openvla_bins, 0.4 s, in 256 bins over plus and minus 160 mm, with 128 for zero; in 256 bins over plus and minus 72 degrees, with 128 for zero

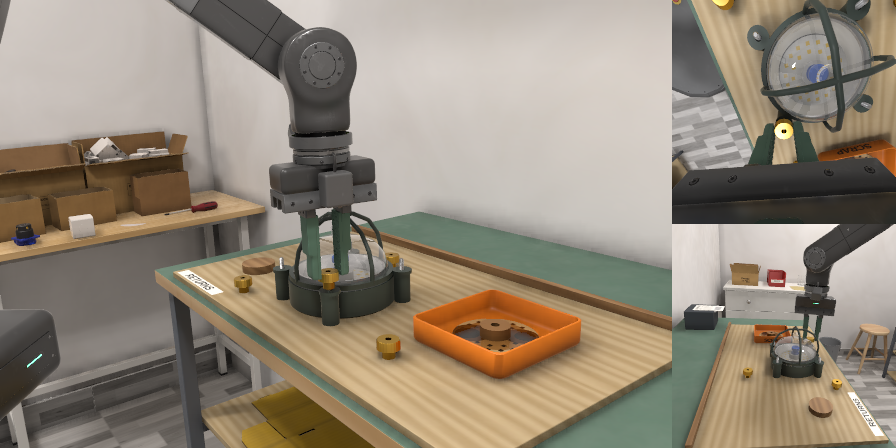R -9 48 711, 5 97 24, 91 -14 39, 23. Camera 298, -5 -97 -24

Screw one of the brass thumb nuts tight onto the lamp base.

128 128 128 131 192 144 0
